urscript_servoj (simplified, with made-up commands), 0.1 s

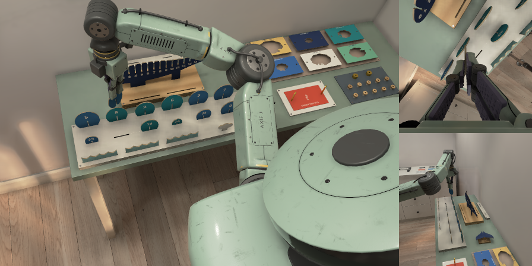R joints 22 105 -76 90 106 -104 -53, 696 221 159, -1 0 -100, -82 -57 1, 2. Torso joints 555. Base. Camera 48 266 971, 47 -24 -85, -31 -94 9
servoj([0.3863, 1.8374, -1.3233, 1.5776, 1.8544, -1.8132, -0.9178])
rq_move(250)
set_torso([0.555])
set_base([0.000, 0.000, 0.0000])

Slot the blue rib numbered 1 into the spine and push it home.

servoj([0.3439, 1.8429, -1.3064, 1.4492, 1.8181, -1.8595, -1.2529])
rq_move(255)
set_base([0.000, 0.000, -0.0001])
